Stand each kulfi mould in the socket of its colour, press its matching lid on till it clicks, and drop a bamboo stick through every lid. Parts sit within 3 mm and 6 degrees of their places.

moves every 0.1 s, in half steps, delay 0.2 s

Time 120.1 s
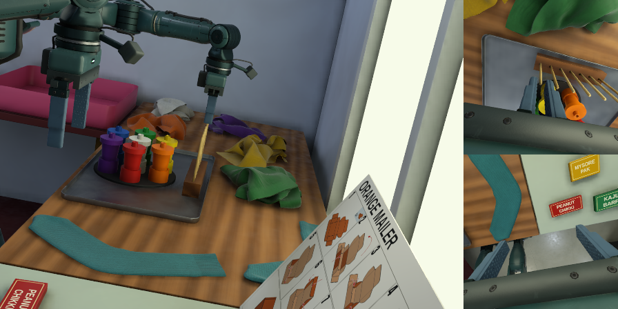C516 R448570478499600500495500400110e385535445 L502595640499600504495504400014e439541679

L500506500
hold
hold
hold
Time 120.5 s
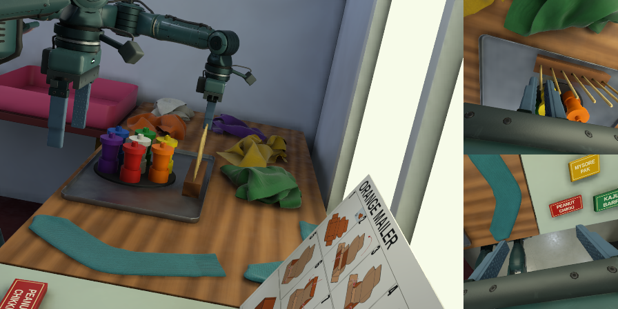C516 R448570478499600500495500400110e385535445 L502597641499600504495504400014e439542679

L500500500500500500486
hold
hold
hold
L500490500
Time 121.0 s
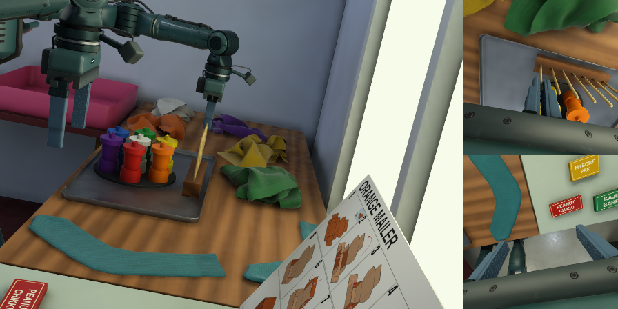C516 R448570478499600500495500400110e385535445 L502597641499600504495504400004e439542679

L501472498
L499446497
L497420497e502462501
L476414494498500499500e493460512
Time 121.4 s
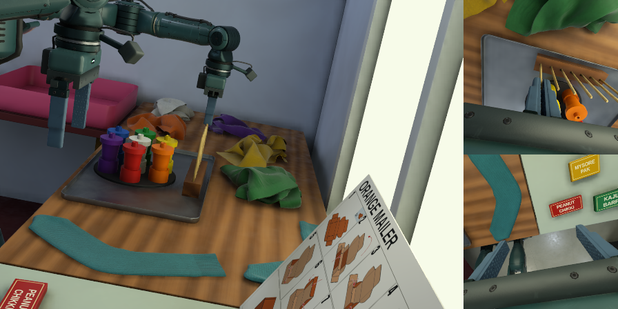C516 R448570478499600500495500400110e385535445 L502591640499600504495504400004e439540679

L445424492e475466533
L420444490
L407456489497500501500
L400468485
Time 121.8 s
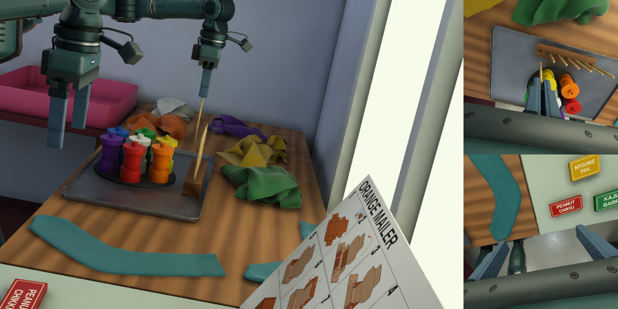C516 R447570478499600500495500400110e385535445 L492575639500600503495503400004e434533685

L395476486
L393482485497500501500
L393486485
L399492487
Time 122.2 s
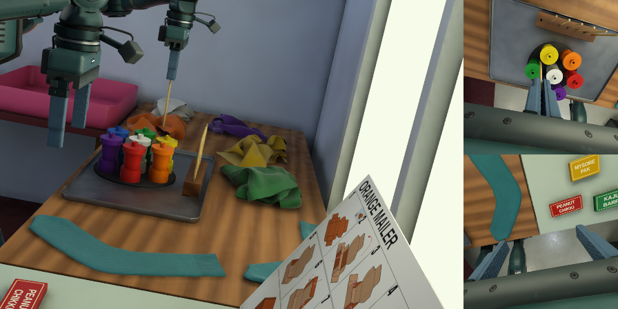C516 R448570478499600500495500400110e385535445 L469569636501600502495502400004e425532694

L411502488497500501500e465494526
L433510489
L459516493
L482514497
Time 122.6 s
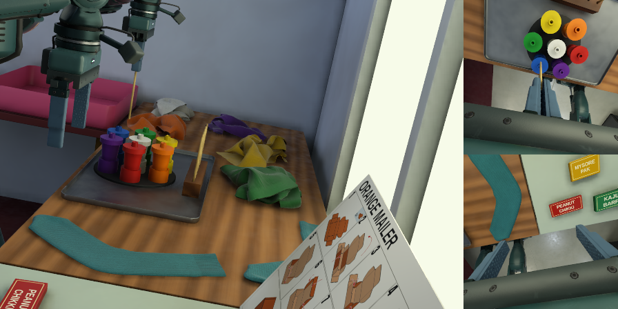C516 R447570478499600500495500400110e384535445 L450569633501600500495500400004e418531700

L494508498499500502500
L500502500
hold
hold
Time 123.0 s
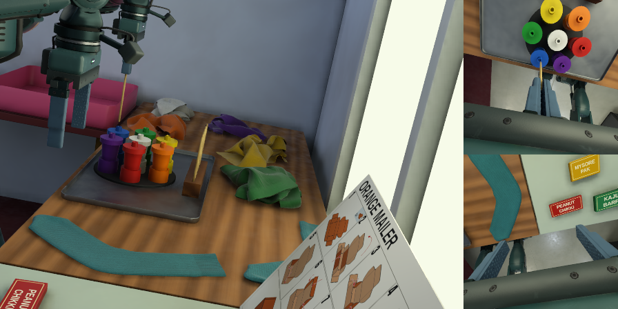C516 R448570478499600500495500400110e384535445 L448571633500600500495500400004e417532700

L503510503
L504520506
L502528505
L501536503
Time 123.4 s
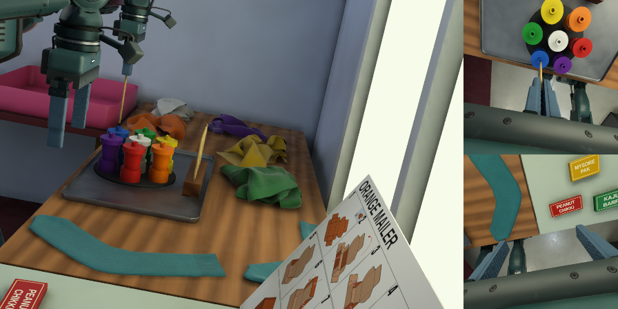C516 R448570478499600500495500400110e384535445 L448573634500600500495500400004e416533701

L498554499
L499572497
L500578500
L500574500
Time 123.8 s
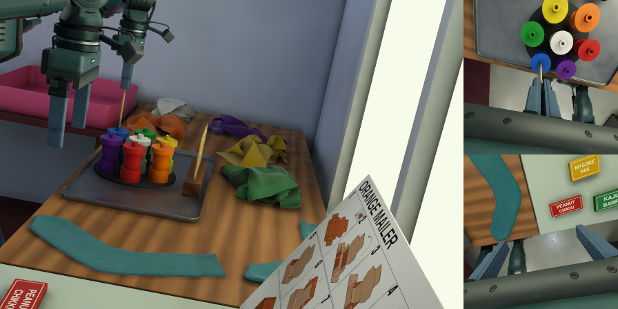C516 R448570478499600500495500400110e384535445 L448584634500600500495500400004e415537701

L500552500
L500528500
L500512500
hold
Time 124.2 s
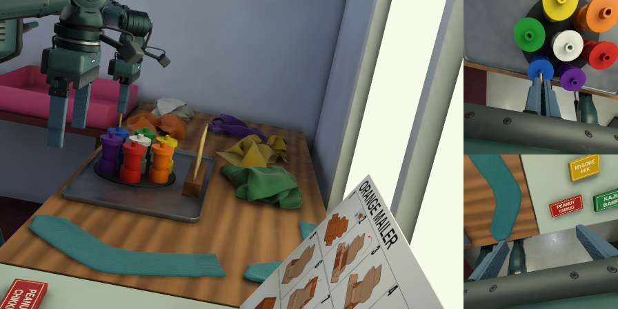C516 R448570478499600500495500400110e384535445 L448596633500600499495499400004e415542702

L500502500502500501500
hold
hold
L500500500500498500510
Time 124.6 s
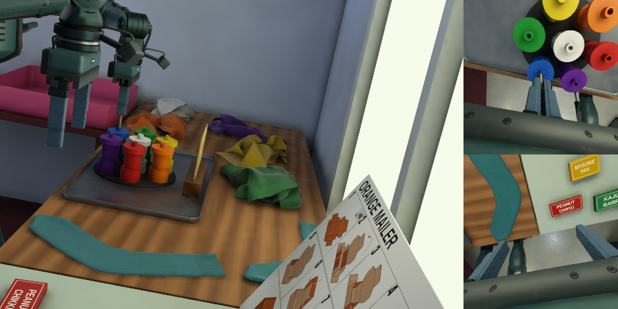C516 R448570478499600500495500400110e384535445 L448596633500600500495500400004e415542701

L500496500
L500480500500500500500
L504462500
L530450500
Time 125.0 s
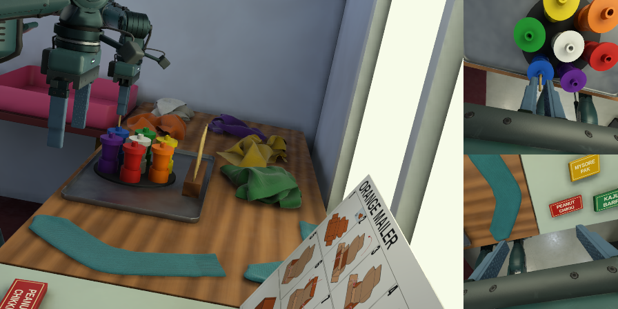C516 R448570478499600500495500400110e384535445 L448594633500600500496500400014e415541701

L559448499e529478482
L583464499e540484473
L598484500e547492466
L606498502e547498461
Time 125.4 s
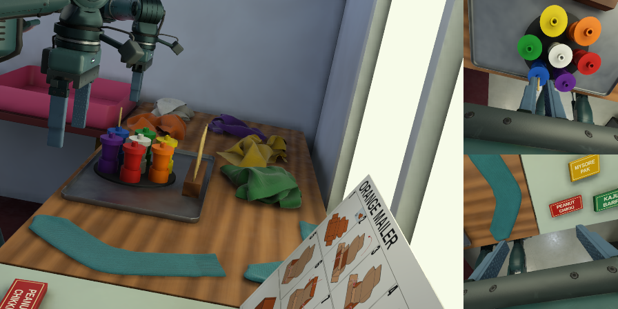C516 R448570478499600500495500400110e384534445 L460585633500600500496500400014e421537698

L607504500
L607508500
L602514500
L595518501
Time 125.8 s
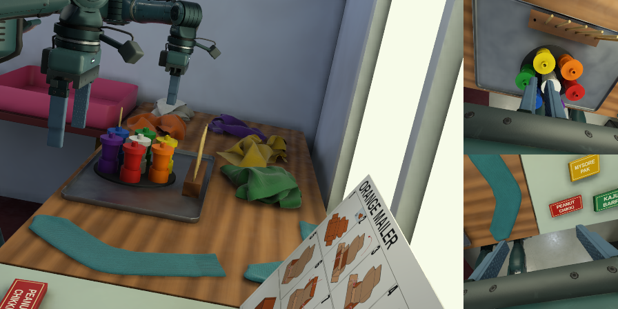C516 R448570478499600500495500400110e384535445 L483585633499600500496500400014e432538688

L580518501
L554518501
L530516502
L513510501
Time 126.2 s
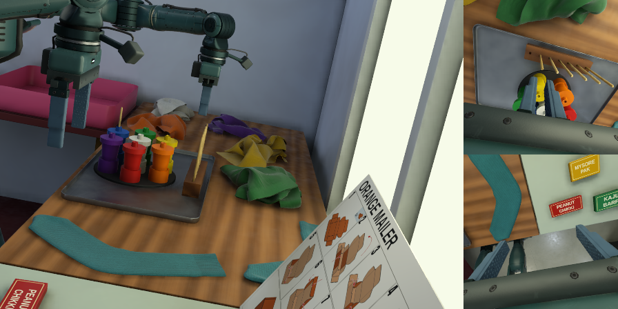C516 R448570478499600500495500400110e384535445 L500588633499600500496500400014e440539678

hold
L500500500
hold
L500502500
L500512500502500501500
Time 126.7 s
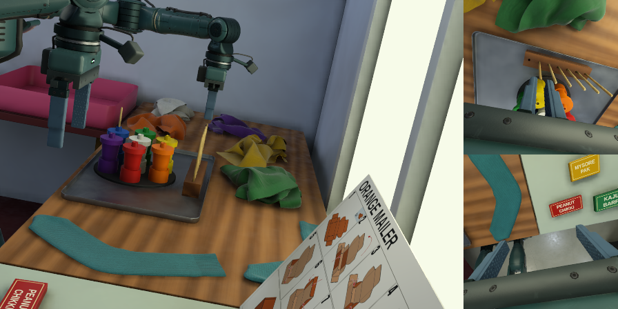C516 R448570478499600500495500400110e384535445 L502589633500600501495501400014e440539677

L500524500506500502500
L500530500e505502493
L500530500
L499522502
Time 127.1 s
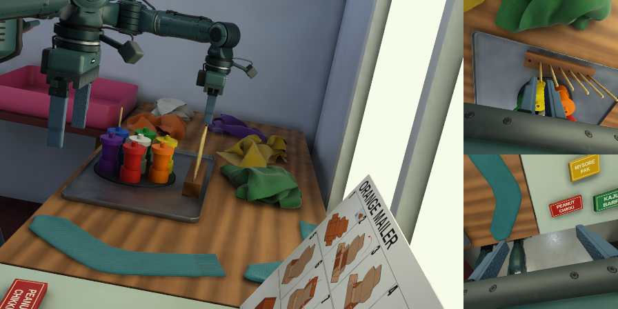C516 R448570478499600500495500400110e384535445 L502594633499600503495503400014e441540676

L499514502
L500508500
hold
hold
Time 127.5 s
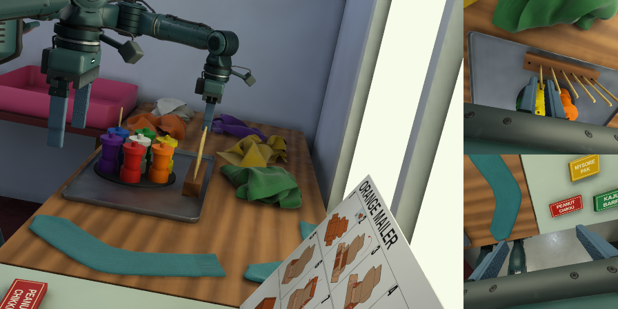C516 R448570478499600500495500400110e385535445 L502597634499600503495503400014e441542676

hold
L500498500500500500486
hold
hold
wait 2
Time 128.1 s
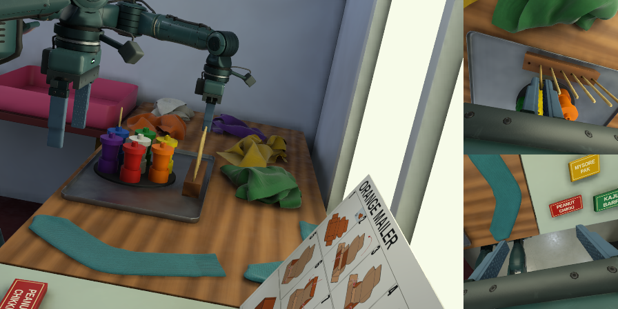C516 R448570478499600500495500400110e385535445 L502597634499600503495503400004e441542676

hold
L500492500
L501476498
L501450498
L502426496
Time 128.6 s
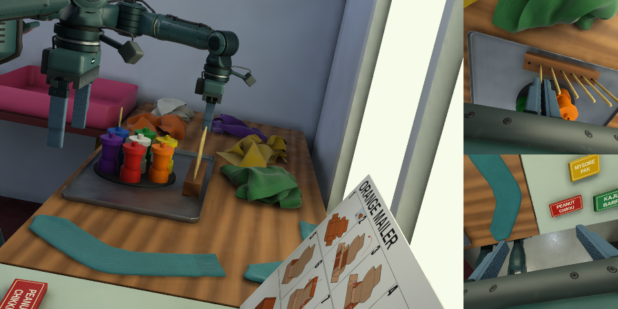C516 R448570478499600500495500400110e385535445 L502596634499600503495503400004e441541676

L490416493
L469420487
L445432481
L425450477e479476530
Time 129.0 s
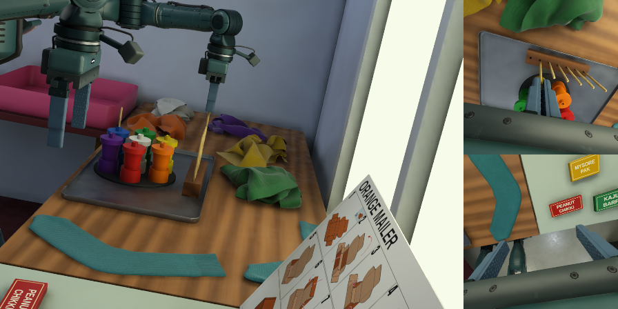C516 R448570478499600500495500400110e385535445 L500580632499600503496503400004e440534677

L414466472497500501500
L409478470
L408486471
L408488471497500501500
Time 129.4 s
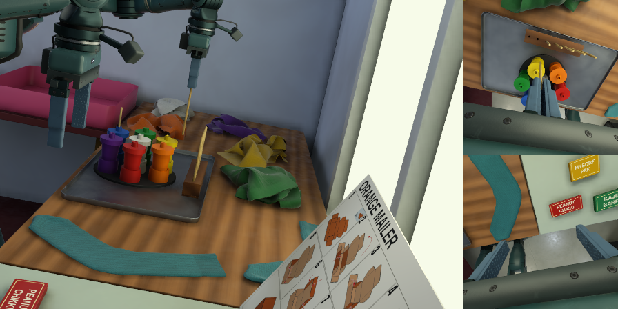C516 R448570478499600500495500400110e384535445 L484570627500600502496502400004e435531683

L407492469
L405496468
L410502470e492492509
L420510473497500501500
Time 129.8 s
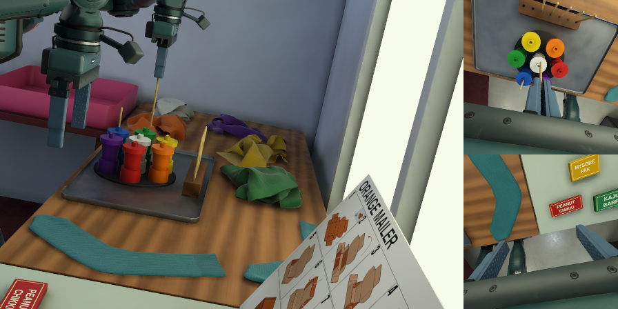C516 R447570478499600500495500400110e384535445 L463567621501600501496501400004e432531687

L440514479
L466516488
L487514495
L496508498
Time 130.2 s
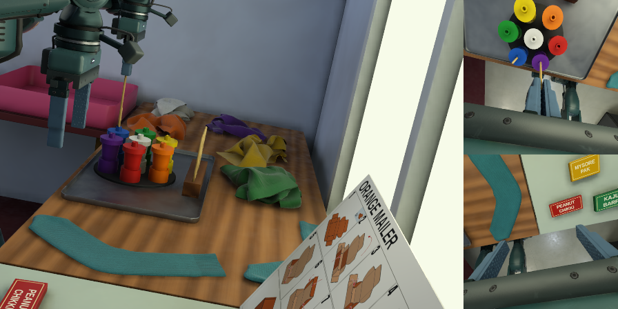C516 R447570478499600500495500400110e384535445 L448569616501600500495500400004e431530688

hold
L500500500
hold
L501506503
L503514503
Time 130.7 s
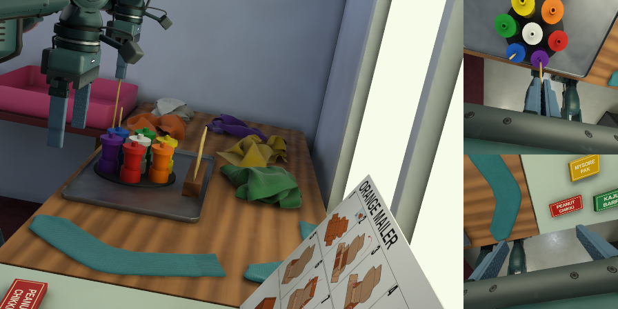C516 R448570478499600500495500400110e384535445 L447571615500600500496500400004e431531688

L503522503
L501530503
L500544500
L500564500
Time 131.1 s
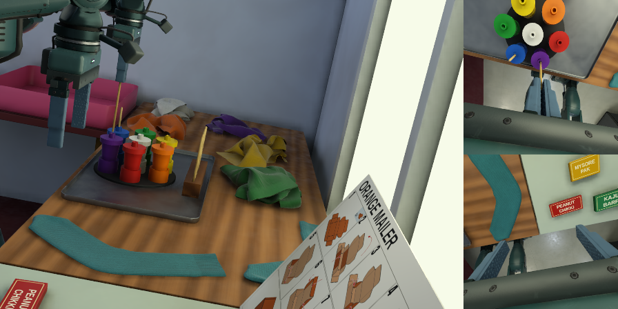C516 R448570478499600500495500400110e384535445 L447574616500600500496500400004e431533689

L500576500
L498578499
L498564499
L500540500
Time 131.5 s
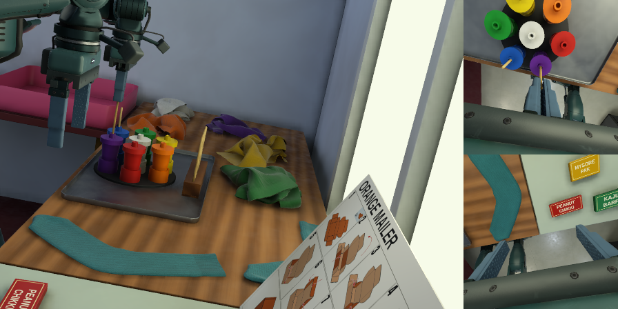C516 R448570478499600500495500400110e384535445 L447589616500600500495500400004e430540690

L500520500502500501500
hold
hold
L499504502500500500500
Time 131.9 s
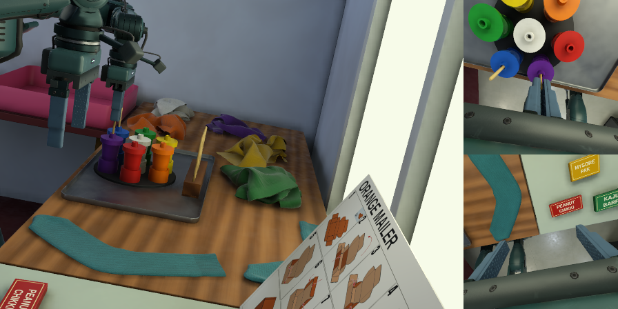C516 R447570478499600500495500400110e384535445 L447596616500600500495500400004e430543689

hold
hold
L500502500500500500510
L500498500
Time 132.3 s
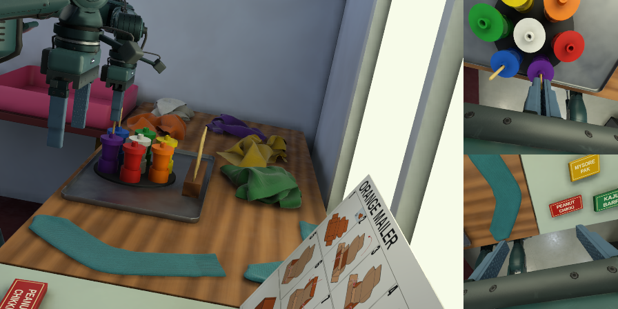C516 R447570478499600500495500400110e384535445 L447596616500600500495500400004e430543690

L500484500e502482501
Re500500500 L503462499e503476499
L514442502
L530436506
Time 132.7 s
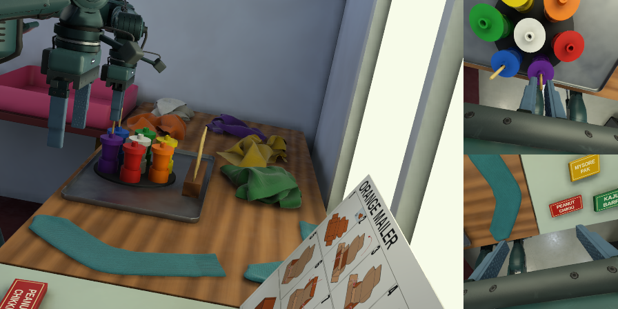C516 R448570478499600500495500400110e385535445 L447594616500600500495500400014e430540690

L558454512
L582476516
L592492518
L594502520
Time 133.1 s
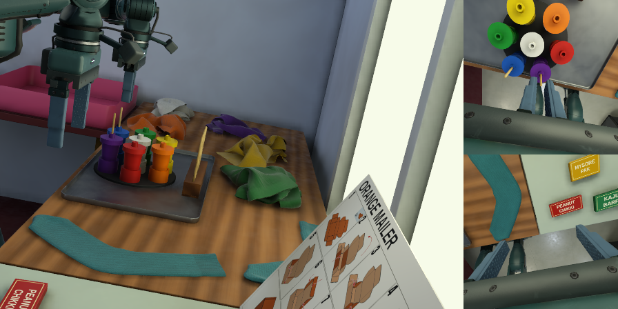C516 R447570478499600500495500400110e384535445 L457583618500600500495500400014e432537688

L594508520e519500480
L594512519e521500476
L594516519e526502470
L592518518e525504467
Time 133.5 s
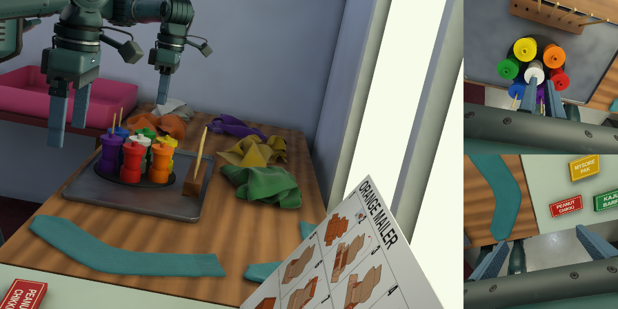C516 R448570478499600500495500400110e384534445 L477583622499600500495500400014e436537683

L582518516e524504465
L568520514e520504467
L546520509
L526516505
